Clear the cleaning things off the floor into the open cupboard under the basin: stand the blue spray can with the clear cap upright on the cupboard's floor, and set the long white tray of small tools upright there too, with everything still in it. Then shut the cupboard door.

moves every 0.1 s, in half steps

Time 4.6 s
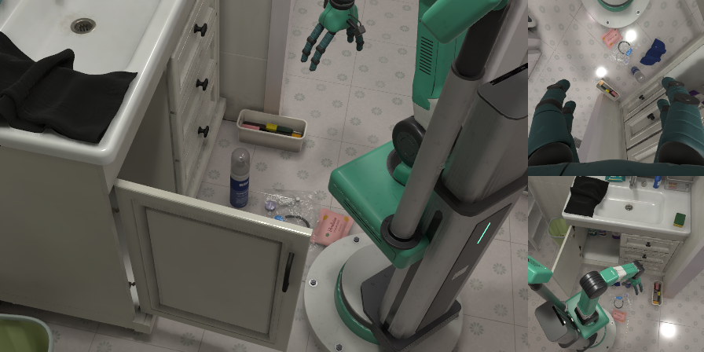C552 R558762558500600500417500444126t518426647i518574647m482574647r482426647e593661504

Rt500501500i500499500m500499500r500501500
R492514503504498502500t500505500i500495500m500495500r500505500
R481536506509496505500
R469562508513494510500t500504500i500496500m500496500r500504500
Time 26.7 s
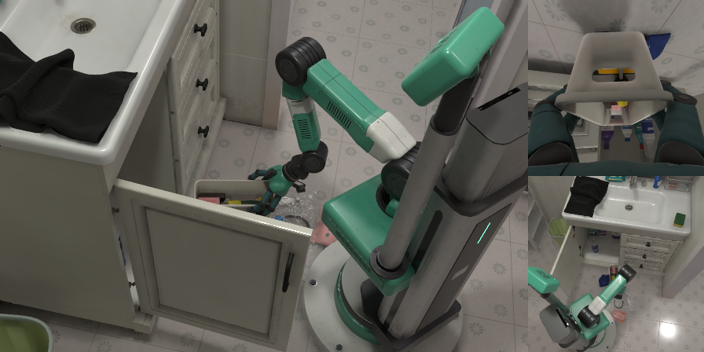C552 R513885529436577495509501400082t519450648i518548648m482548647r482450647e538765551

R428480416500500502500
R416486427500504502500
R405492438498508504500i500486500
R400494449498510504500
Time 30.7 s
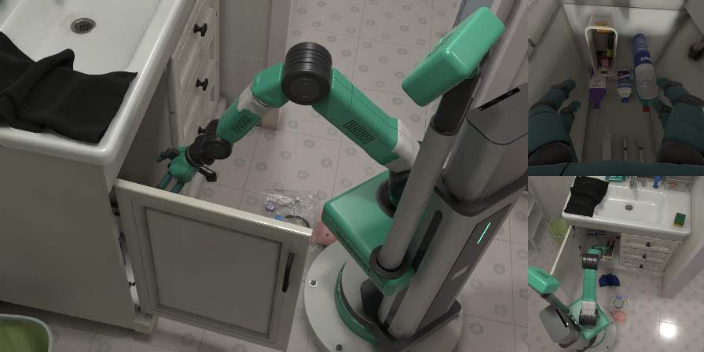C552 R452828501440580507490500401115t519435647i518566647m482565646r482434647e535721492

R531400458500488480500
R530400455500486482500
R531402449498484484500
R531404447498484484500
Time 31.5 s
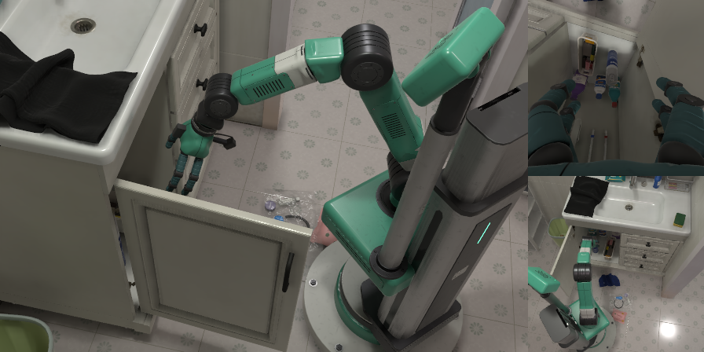C552 R466789482459591496511500401115t519435647i518566647m482565646r482434647e561701484

R540406455502482486500
R542406455502482486500
R542406451501482488500
R541412447503482488500
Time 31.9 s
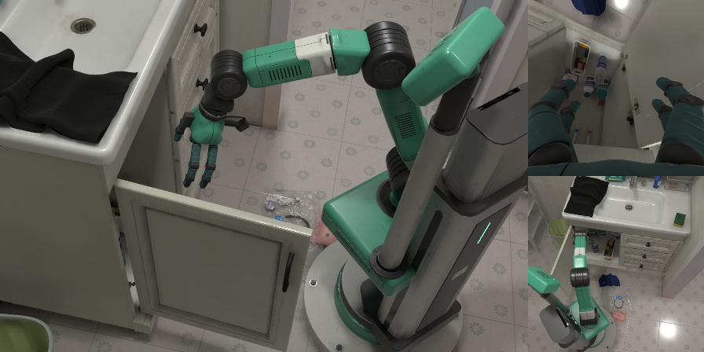C552 R476769472468594492524500403115t519435647i518566647m482565646r482434647e570697482

R542418437504482486500
R543426431504482486500
R542438421504480486500
R541450410504480486500
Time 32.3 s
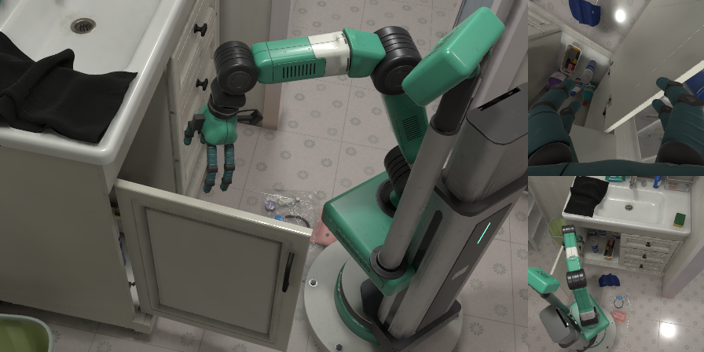C552 R486751454479597491539500408115t519435647i518566647m482565646r482434647e573696477

R538464402506482487500
R537474398505482489500
R534482391505482489500
R532486391505484489500
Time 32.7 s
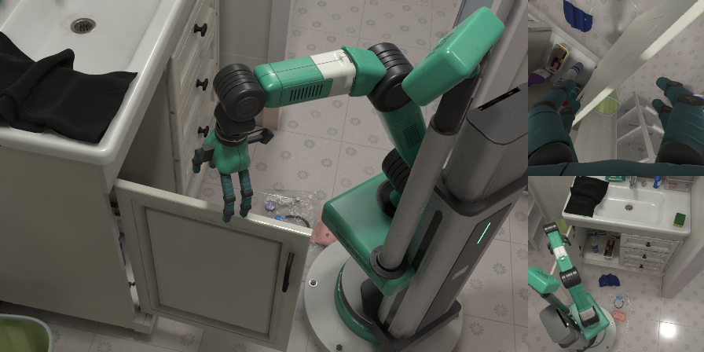C552 R494746432489599494551501414115t519435647i518566647m482565646r482434647e569699468

R530492393505486489500
R532496391505484489500
R530510393505484489500
R527528399505486491500
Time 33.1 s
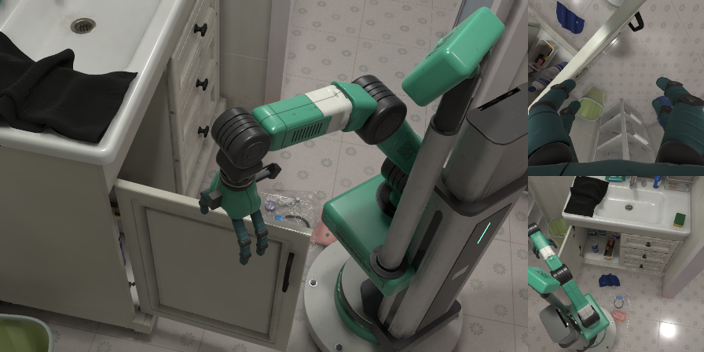C552 R501746409497600498560501420115t519435647i518566647m482565646r482434647e562706454

R520560424503490492500
R514584449502494496500
R507590475500496498500
R505582493
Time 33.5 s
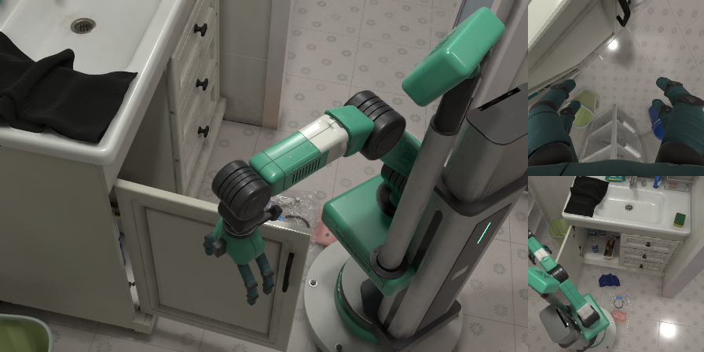C552 R504761400500600500564501423115t519435647i518566646m482565646r482434647e562709447

R506560517498502500500
R512540534500506500500
R517522544500506500500
R520510549500506500500
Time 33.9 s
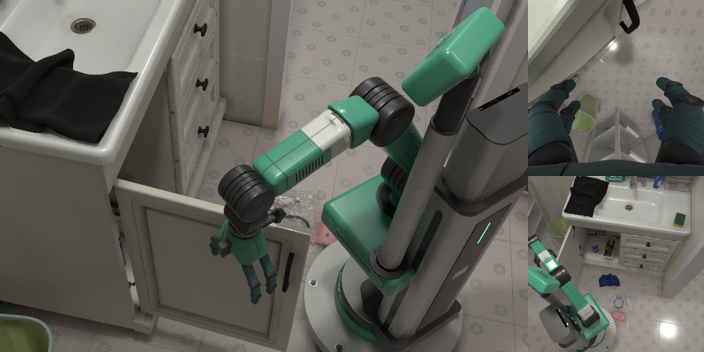C552 R507772407500600500561500421115t519435647i518566647m482565646r482434647e566705452

R522502553500506500500
R524500553500506500500
R525500562500508500500
R521500571500512500500
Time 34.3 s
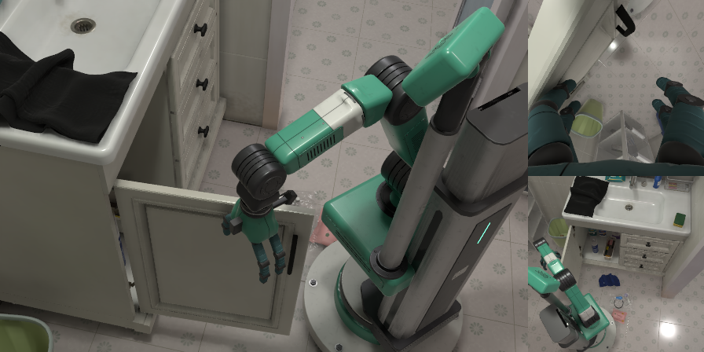C552 R512772419500600499557500418114t518435647i518566646m482565646r482434647e573699461

R518500583500516500500t500499500
R512500594500520500500
R503498601502524500500t500498500
R496498600502526500500
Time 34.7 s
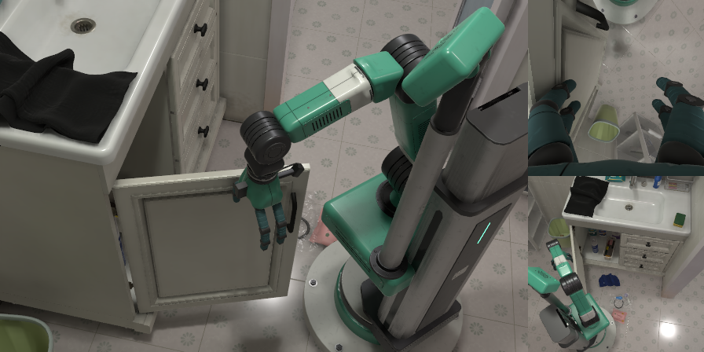C552 R513772437499600500546500411115t518435647i518566647m482565646r482434647e580695471

R488500599500528500500
R482500598500528502500t501499499
R472500597499528508500
R466500595498528514500r500498499
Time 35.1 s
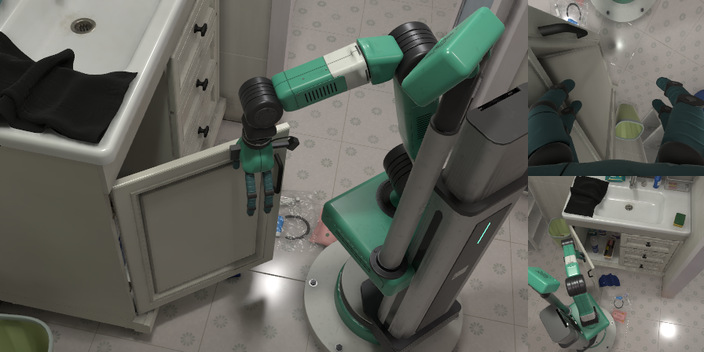C552 R509772460496600499524500403116t519434646i518566647m482565646r482436647e583693478

R461500588498528520500t500501500
R458500581497526524500
R450500574497522526500r500498499
R444500574499520528500
